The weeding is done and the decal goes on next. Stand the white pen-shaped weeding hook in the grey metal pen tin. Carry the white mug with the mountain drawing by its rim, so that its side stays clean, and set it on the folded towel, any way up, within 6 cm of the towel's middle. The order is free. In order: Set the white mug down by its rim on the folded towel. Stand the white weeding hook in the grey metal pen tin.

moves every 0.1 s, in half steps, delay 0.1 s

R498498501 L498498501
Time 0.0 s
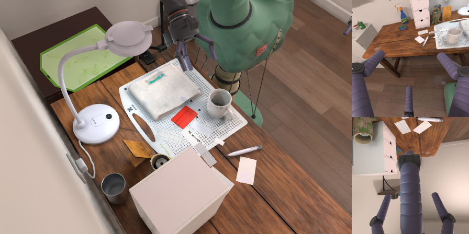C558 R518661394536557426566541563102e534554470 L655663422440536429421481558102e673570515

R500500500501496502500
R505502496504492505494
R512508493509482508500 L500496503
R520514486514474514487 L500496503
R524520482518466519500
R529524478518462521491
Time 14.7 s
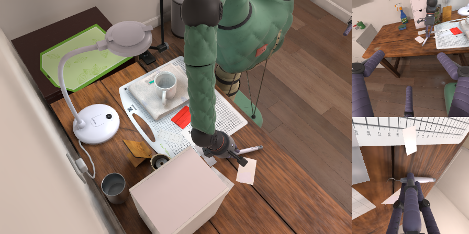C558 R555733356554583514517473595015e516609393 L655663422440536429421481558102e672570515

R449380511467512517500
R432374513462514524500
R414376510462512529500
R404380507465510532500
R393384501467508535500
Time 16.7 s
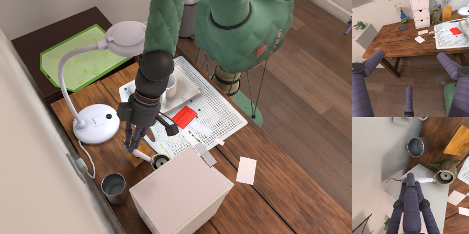C558 R469671331468584457491542590015e509568427 L655663422440536429421481558102e672570515

R381530427501480541500
R402542439501482536500
R431544459500486528500
R458538475501490520500
R480524488500494513500
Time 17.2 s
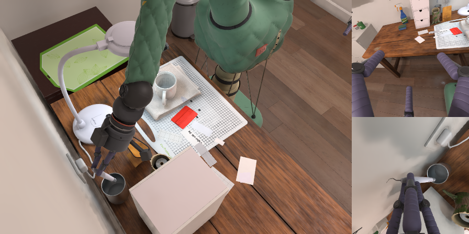C558 R449678318454575453471537588015e503582416 L654663422440536429421481558102e672570515

hold
hold
hold
hold
hold
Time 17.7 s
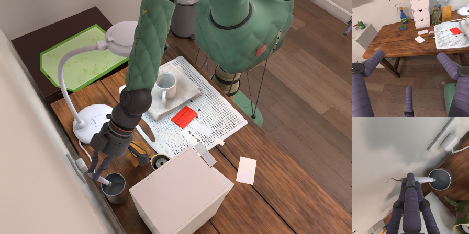C558 R448681317452573452468536588015e502586413 L655663422440536429421481558102e673570515

R501512504
R502528506
R505554509
R506570510
R509582511500502503500e494548474
R509584511
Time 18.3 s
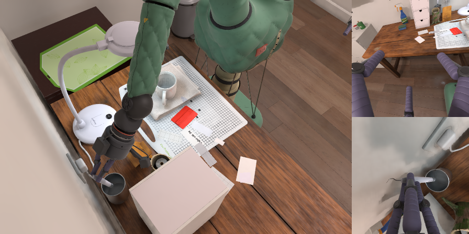C558 R448688317452574453468536588015e501590412 L655663422440536429421481558102e673570515

R509580508
R506572508
R501558504
R500550503
R496538501
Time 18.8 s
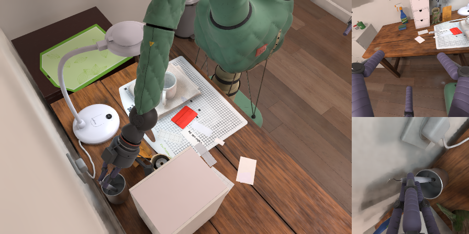C558 R449704318450573453468535588015e500599408 L655663422440536429421481558102e673570515

R494526500
R494514500
hold
hold
hold
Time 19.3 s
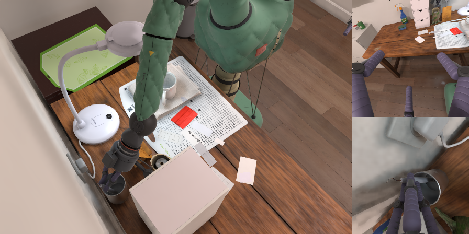C558 R448709318450573453468535588015e500604406 L655663422440536429421481558102e673570515

hold
R501500502500500500523
hold
hold
hold
hold
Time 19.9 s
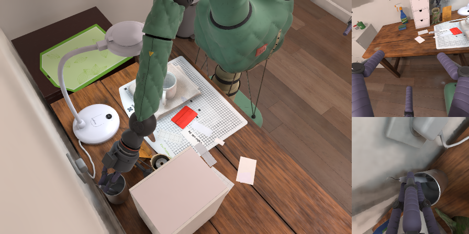C558 R449710318451573453468535588025e500604406 L654663422440536429421481558102e673570515

hold
R504484507
R512470514
R523446528
R537420544
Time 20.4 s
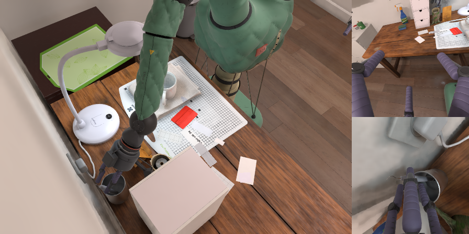C558 R449708318450573453468535588038e500603406 L655663422440536429421481558102e673570515

R550404563500500500507
R560396578
R565402584502500499536
R562414584
R555430574502500499540
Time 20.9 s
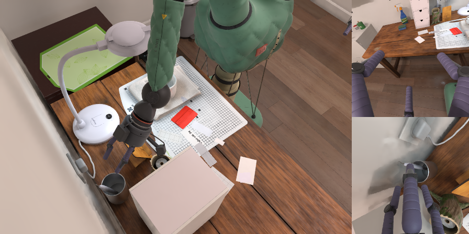C558 R459690331450573452468536588062e505585418 L655663422439536429421481558102e673570515

R542448559502500499531
R530466542
hold
hold
R502494506
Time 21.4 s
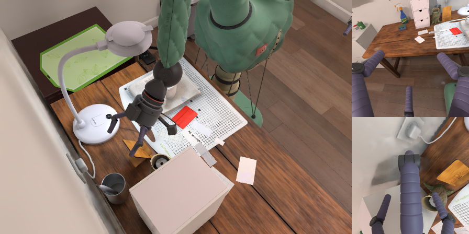C558 R466682340451573453468535588102e510575428 L655663422440536429421481558102e673570515

hold
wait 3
R501494504
hold
hold
R503496503
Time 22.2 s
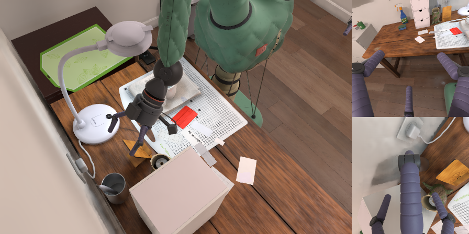C558 R466682340451573453468535588102e510574428 L655663422440536429421481558102e673570515

hold
hold
hold
hold
hold
